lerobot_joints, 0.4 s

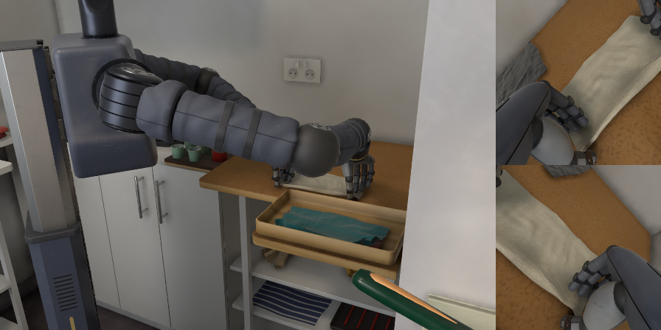R joints 72 33 -88 77 80 -42 -6, 631 -92 879, 2 0 -100, 64 77 1, 31, tips 13 11 124, 21 57 126, 4 57 125, -13 58 122, -28 60 109. L joints 71 21 -97 107 34 -97 114, 504 49 879, 3 -2 -100, -90 -44 -2, 31, tips 13 -11 124, 21 -57 126, 4 -57 125, -12 -58 122, -27 -59 110. Torso joints 722. Base. Camera -34 -1060 1421, 33 87 -37, 93 -37 -3
{"right_j1.pos": 72.4, "right_j2.pos": 32.5, "right_j3.pos": -88.4, "right_j4.pos": 77.4, "right_j5.pos": 79.7, "right_j6.pos": -41.5, "right_j7.pos": -5.8, "right_grip.pos": 32, "right_thumb_x.pos": 12.9, "right_thumb_y.pos": 10.9, "right_thumb_z.pos": 124.3, "right_index_x.pos": 21.1, "right_index_y.pos": 56.8, "right_index_z.pos": 125.6, "right_middle_x.pos": 4.1, "right_middle_y.pos": 57.3, "right_middle_z.pos": 125.4, "right_ring_x.pos": -12.8, "right_ring_y.pos": 57.9, "right_ring_z.pos": 121.9, "right_little_x.pos": -27.7, "right_little_y.pos": 59.6, "right_little_z.pos": 109.2, "left_j1.pos": 71.2, "left_j2.pos": 21.1, "left_j3.pos": -96.5, "left_j4.pos": 106.6, "left_j5.pos": 33.9, "left_j6.pos": -97.3, "left_j7.pos": 114.4, "left_grip.pos": 32, "left_thumb_x.pos": 13.2, "left_thumb_y.pos": -10.8, "left_thumb_z.pos": 124.0, "left_index_x.pos": 21.0, "left_index_y.pos": -56.9, "left_index_z.pos": 125.5, "left_middle_x.pos": 4.1, "left_middle_y.pos": -57.2, "left_middle_z.pos": 125.4, "left_ring_x.pos": -12.4, "left_ring_y.pos": -57.7, "left_ring_z.pos": 121.8, "left_little_x.pos": -27.4, "left_little_y.pos": -59.4, "left_little_z.pos": 109.6, "t1.pos": 722.5, "forward.pos": 0.0, "left.pos": 0.0, "turn_left.pos": 0.0}

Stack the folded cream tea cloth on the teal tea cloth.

{"right_j1.pos": 71.9, "right_j2.pos": 32.2, "right_j3.pos": -88.4, "right_j4.pos": 76.7, "right_j5.pos": 79.7, "right_j6.pos": -41.1, "right_j7.pos": -6.3, "right_grip.pos": 33, "right_thumb_x.pos": 12.9, "right_thumb_y.pos": 10.7, "right_thumb_z.pos": 124.3, "right_index_x.pos": 21.1, "right_index_y.pos": 56.4, "right_index_z.pos": 125.3, "right_middle_x.pos": 4.1, "right_middle_y.pos": 57.9, "right_middle_z.pos": 125.6, "right_ring_x.pos": -12.8, "right_ring_y.pos": 58.3, "right_ring_z.pos": 122.0, "right_little_x.pos": -27.8, "right_little_y.pos": 59.9, "right_little_z.pos": 109.2, "left_j1.pos": 71.0, "left_j2.pos": 21.1, "left_j3.pos": -96.6, "left_j4.pos": 106.3, "left_j5.pos": 33.7, "left_j6.pos": -97.0, "left_j7.pos": 114.3, "left_grip.pos": 33, "left_thumb_x.pos": 13.3, "left_thumb_y.pos": -10.7, "left_thumb_z.pos": 124.0, "left_index_x.pos": 21.1, "left_index_y.pos": -56.8, "left_index_z.pos": 125.5, "left_middle_x.pos": 4.1, "left_middle_y.pos": -57.1, "left_middle_z.pos": 125.4, "left_ring_x.pos": -12.3, "left_ring_y.pos": -57.6, "left_ring_z.pos": 121.8, "left_little_x.pos": -27.5, "left_little_y.pos": -59.7, "left_little_z.pos": 109.6, "t1.pos": 722.4, "forward.pos": 0.0, "left.pos": 0.0, "turn_left.pos": 0.0}
